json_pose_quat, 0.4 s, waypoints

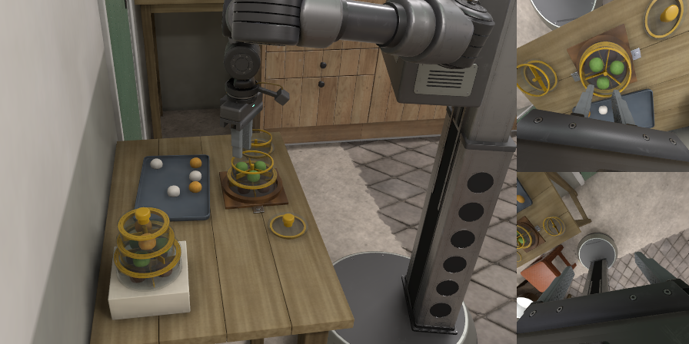R 352 -160 333, 0 0 -100, 0 -100 0, 110. L 457 223 104, 0 0 -100, 34 94 0, 33. Base. Camera 349 1200 687, 6 -83 -55, -100 -9 2
{"right": {"position": [0.352, -0.160, 0.333], "rotation": [0.001, -1.000, 0.000, -0.001], "gripper": 0.110}, "left": {"position": [0.457, 0.223, 0.104], "rotation": [0.001, 0.173, 0.985, -0.001], "gripper": 0.033}, "base": [0.000, 0.000, 0.000]}

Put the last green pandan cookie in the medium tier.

{"left": {"position": [0.445, 0.219, 0.110], "rotation": [0.000, 0.488, 0.873, -0.002]}}
